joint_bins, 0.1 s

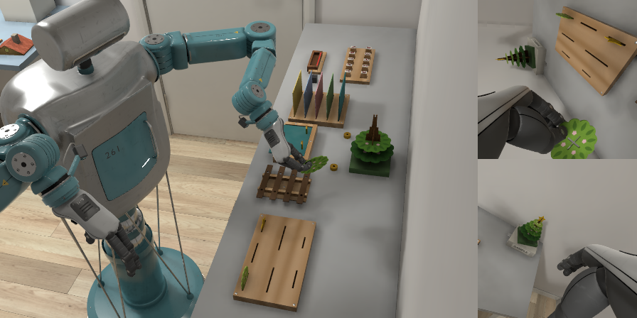R joints 104 63 -57 106 78 -98 38, 496 -334 391, 0 0 -100, 100 0 0, 96, tips 15 -12 123, 21 106 124, 4 106 125. L joints 94 53 -89 121 40 -71 2, 554 244 199, 49 56 -67, -59 78 22, 0, tips 19 -51 120, 23 -62 128, 5 -61 126. Torso joints 288. Base. Camera 1097 -653 1133, -49 57 -66, 80 59 -8

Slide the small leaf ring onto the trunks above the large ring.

128 128 128 128 128 128 128 255 128 128 128 128 128 128 128 128 128 135 135 123 122 144 136 88 0 128 128 128 128 128 128 128 128 128 128 128 128 128
